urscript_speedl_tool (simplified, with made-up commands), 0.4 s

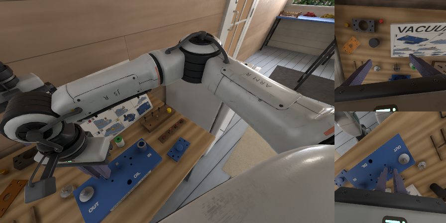R -198 396 122, -1 100 0, -100 -1 -5, 19. L -399 332 251, 0 100 0, 55 0 84, 128. Base. Camera 1310, 0 72 70, 100 0 0

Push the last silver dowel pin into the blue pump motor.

right: speedl(in_tool([0.010, 0.001, -0.053, 0.00, 0.00, 0.00]), a=5)
right: rq_move(218)
left: speedl(in_tool([0.000, 0.000, 0.000, 0.00, 0.00, 0.00]), a=5)
left: rq_move(0)
set_base([0.000, 0.000, 0.000])
